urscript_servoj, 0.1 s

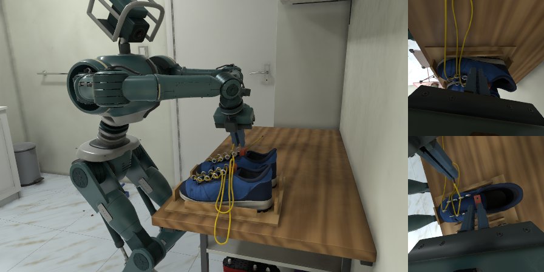R joints 96 41 -97 89 -68 67 -46, 520 -114 152, 3 44 -90, 100 0 4, 8. L joints 88 27 -90 102 81 -66 -17, 476 -10 125, 21 -37 -91, 97 -2 24, 4. Torso joints 311. Base. Camera 802 -1015 435, -39 88 -27, 92 40 -3
servoj([1.6777, 0.7079, -1.6863, 1.5509, -1.1869, 1.1693, -0.8106]) # right
rq_move(236) # right
servoj([1.5324, 0.4677, -1.5643, 1.7824, 1.4088, -1.1460, -0.2955]) # left
rq_move(246) # left
set_torso([0.311])
set_base([0.000, 0.000, 0.0000])

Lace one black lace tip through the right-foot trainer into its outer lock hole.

servoj([1.6496, 0.6718, -1.6723, 1.4693, -1.1389, 1.2008, -0.8610]) # right
rq_move(234) # right
servoj([1.5367, 0.4607, -1.5614, 1.7770, 1.4233, -1.1654, -0.2677]) # left
rq_move(254) # left
